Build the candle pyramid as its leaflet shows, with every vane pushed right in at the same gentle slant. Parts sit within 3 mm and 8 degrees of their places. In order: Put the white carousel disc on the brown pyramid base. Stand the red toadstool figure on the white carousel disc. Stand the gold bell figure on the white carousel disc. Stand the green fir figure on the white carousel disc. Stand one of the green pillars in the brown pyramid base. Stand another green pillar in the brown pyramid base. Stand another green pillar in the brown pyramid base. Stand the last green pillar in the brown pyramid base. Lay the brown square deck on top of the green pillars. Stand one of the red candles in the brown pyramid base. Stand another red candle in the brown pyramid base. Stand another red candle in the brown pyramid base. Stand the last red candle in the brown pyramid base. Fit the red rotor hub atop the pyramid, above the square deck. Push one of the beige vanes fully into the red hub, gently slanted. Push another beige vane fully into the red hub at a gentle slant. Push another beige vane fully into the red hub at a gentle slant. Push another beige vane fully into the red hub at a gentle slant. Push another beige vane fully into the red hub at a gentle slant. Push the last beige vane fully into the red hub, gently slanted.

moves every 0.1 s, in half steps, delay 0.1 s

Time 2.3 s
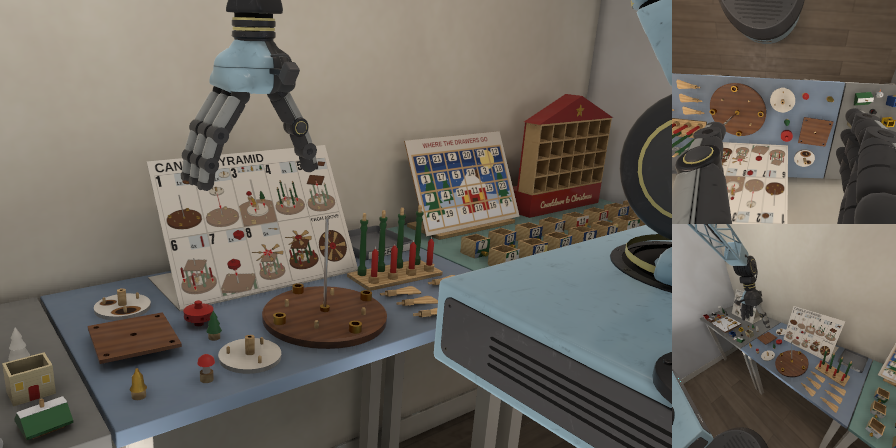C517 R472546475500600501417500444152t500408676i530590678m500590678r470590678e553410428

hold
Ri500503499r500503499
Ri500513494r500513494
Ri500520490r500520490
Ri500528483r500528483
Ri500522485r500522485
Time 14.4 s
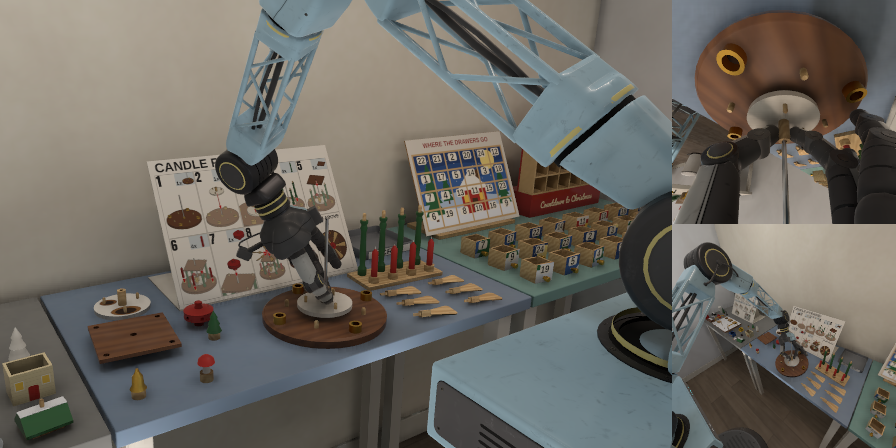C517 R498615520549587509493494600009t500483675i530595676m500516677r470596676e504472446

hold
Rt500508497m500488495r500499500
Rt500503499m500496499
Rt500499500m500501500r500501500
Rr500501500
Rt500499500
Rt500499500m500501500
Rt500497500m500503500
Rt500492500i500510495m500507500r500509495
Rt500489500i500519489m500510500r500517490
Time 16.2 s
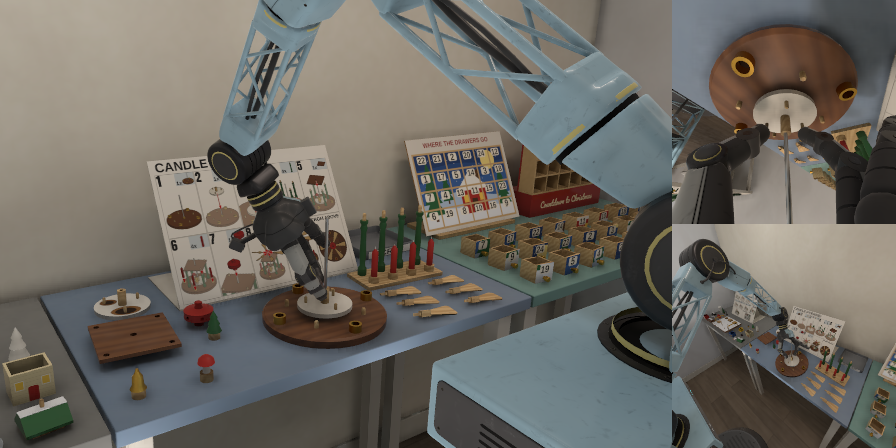C517 R491608516547588509493494600037t500468675i530624658m500529678r470624657e505468442

R422486407499498514500i500501499
R423496399497498515500
R424504398497498515500
R425506396498498517500e503476461
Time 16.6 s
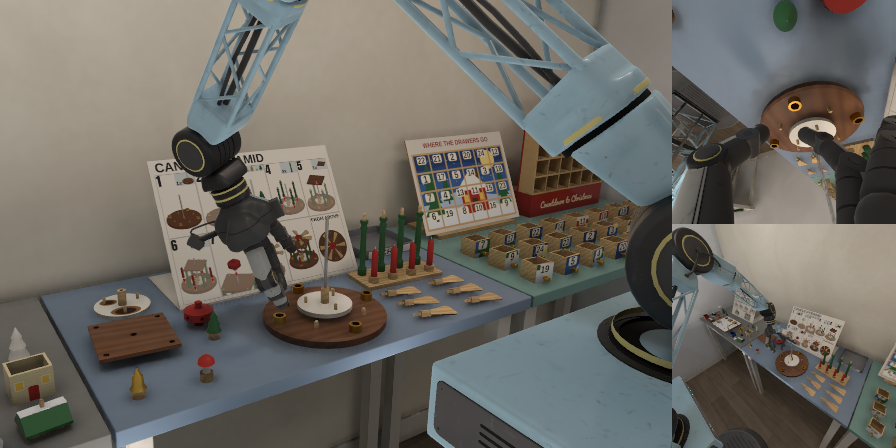C517 R476606498539592509492494599037t500468675i530623658m500529678r470625657e505462433

R425508396497498518500i500502498e502480464
R428508401497498518500e499484463
R429512402497496515500
R436514410497498515500
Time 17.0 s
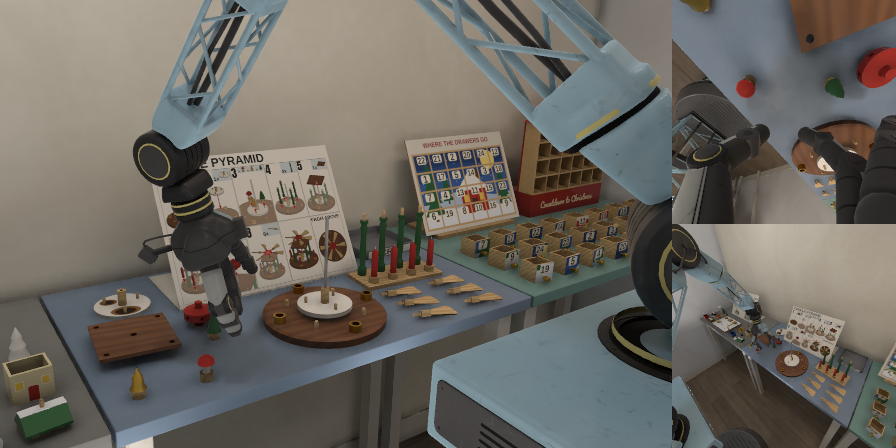C517 R458609474526596509490494599037t500468675i530623659m500529678r470625657e504458422

R454518434498498513500
R474522460498498508500
R490518483
hold
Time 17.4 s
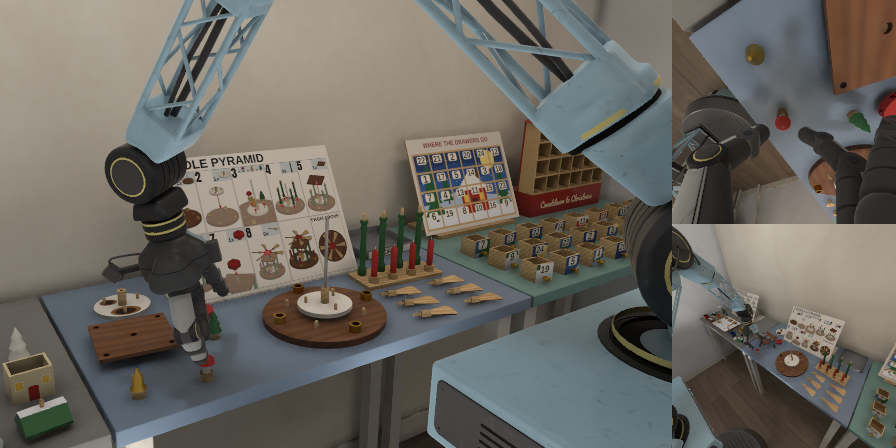C517 R451613464520598508489494599037t500468675i530623659m500529678r470625657e502458418

hold
hold
R505522501
R509544504501502502500
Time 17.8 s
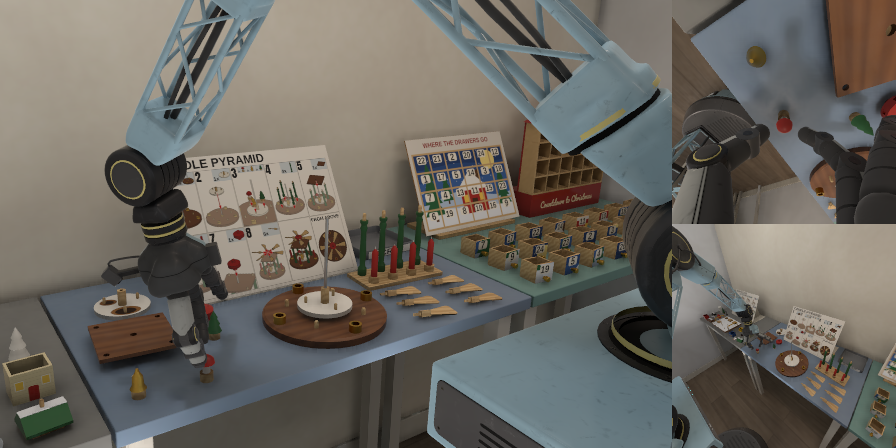C517 R451613464520598508489494599037t500468675i530623659m500529678r470625657e502459419

R510550506
R507538505
R505520501
hold
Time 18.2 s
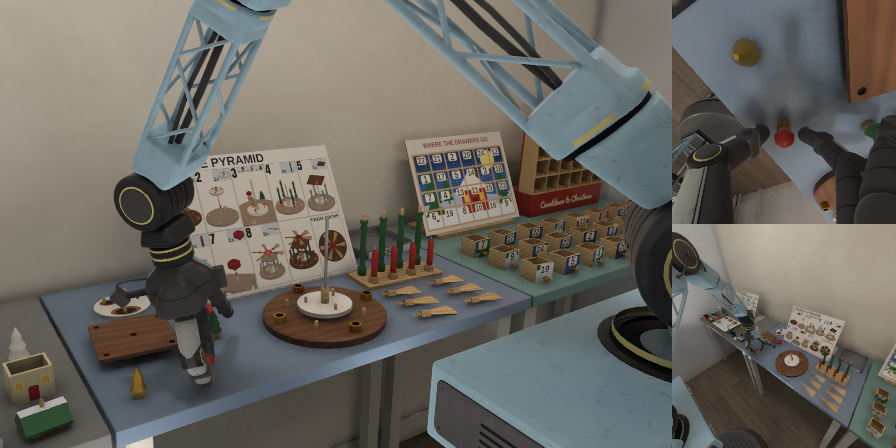C517 R453623464519598508490494599037t500468675i530623659m500529678r470625657e498464421

hold
hold
Rt500501500i500502498m500499500
Rt500504500m500496500
Rt500508500m500492500
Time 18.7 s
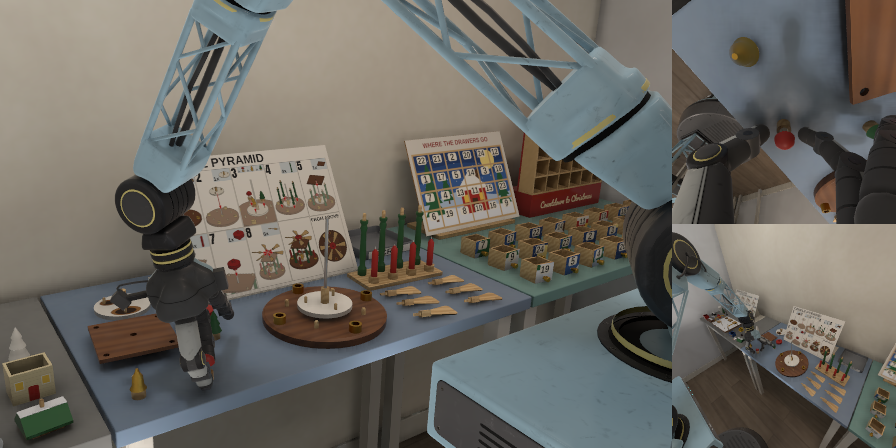C517 R453623464519598508490494599037t500469675i530622659m500529678r470625657e498463421

Rt500510500m500490500
Rt500511500m500489500
Rt500505500m500497500
Rt500503499i500502498m500495498r500498502
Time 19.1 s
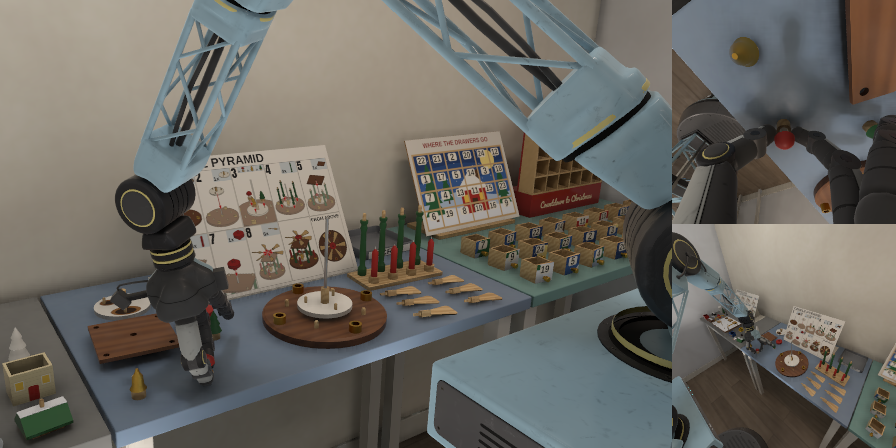C517 R453623464519598508490494599016t500479676i530622659m500518678r470625657e498463421

Rt500506498i500498501m500489496r500494505
Rt500510496i500494505m500482493r500493506
Ri500493506m500485494r500493506
R500496500t500510496i500494504m500486495r500492506
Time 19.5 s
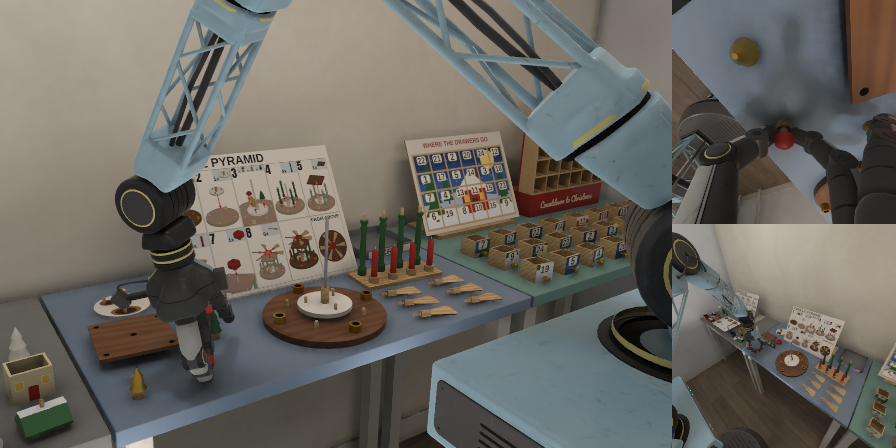C517 R453623464519598508490494599011t500480675i530615665m500515677r470619662e498463421

R501476502i500495503r500492506
R504454507i500495503r500492506
R519436528i500492505r500492505
R537428555500498500500i500492505r500494504
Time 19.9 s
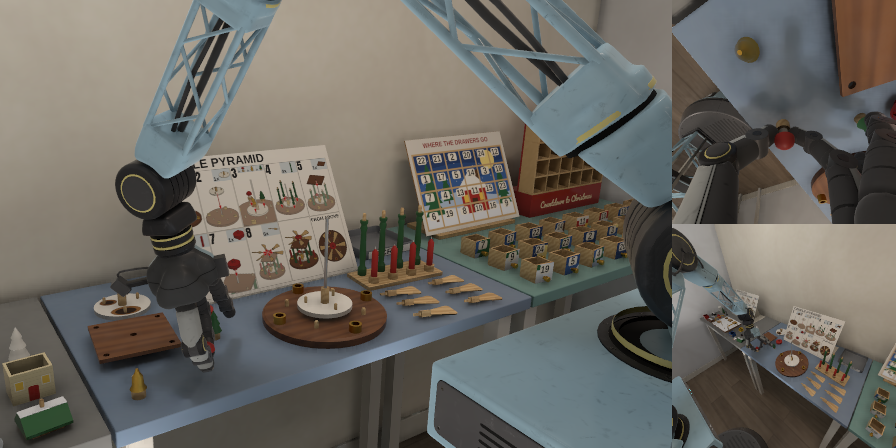C517 R455614467519598508490493599011t500481675i530608670m500515677r470609670e503458420

R553440578
R562458591i500496502r500497502
R565474599
R564480602499498498500i500498501r500499500
